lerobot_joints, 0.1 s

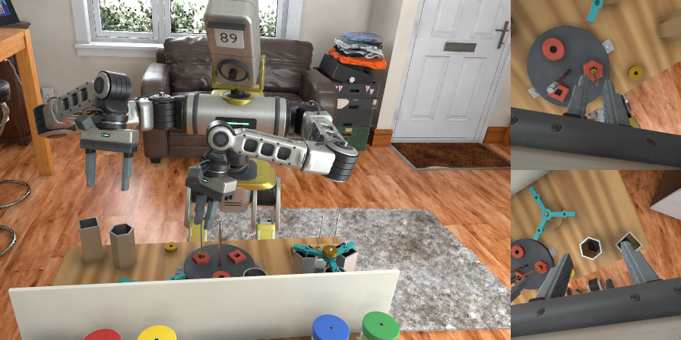R joints 95 58 -62 113 -93 109 58, 437 -271 218, 34 -4 -94, -12 -99 0, 66. L joints 90 8 -77 94 -99 93 47, 426 -63 120, 19 -15 -97, -60 -80 1, 20. Torso joints 297. Base. Camera 1234 11 675, -89 4 -45, 2 100 6
{"right_j1.pos": 94.9, "right_j2.pos": 58.5, "right_j3.pos": -62.3, "right_j4.pos": 112.5, "right_j5.pos": -93.1, "right_j6.pos": 108.6, "right_j7.pos": 58.1, "right_grip.pos": 60, "left_j1.pos": 90.3, "left_j2.pos": 8.4, "left_j3.pos": -76.7, "left_j4.pos": 94.2, "left_j5.pos": -98.8, "left_j6.pos": 93.4, "left_j7.pos": 47.5, "left_grip.pos": 18, "t1.pos": 296.6, "forward.pos": 0.0, "left.pos": 0.0, "turn_left.pos": 0.0}

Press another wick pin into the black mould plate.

{"right_j1.pos": 94.9, "right_j2.pos": 58.5, "right_j3.pos": -62.3, "right_j4.pos": 112.5, "right_j5.pos": -93.1, "right_j6.pos": 108.7, "right_j7.pos": 58.2, "right_grip.pos": 60, "left_j1.pos": 93.6, "left_j2.pos": 9.4, "left_j3.pos": -73.9, "left_j4.pos": 94.2, "left_j5.pos": -95.5, "left_j6.pos": 96.7, "left_j7.pos": 48.2, "left_grip.pos": 23, "t1.pos": 296.6, "forward.pos": 0.0, "left.pos": 0.0, "turn_left.pos": 0.0}
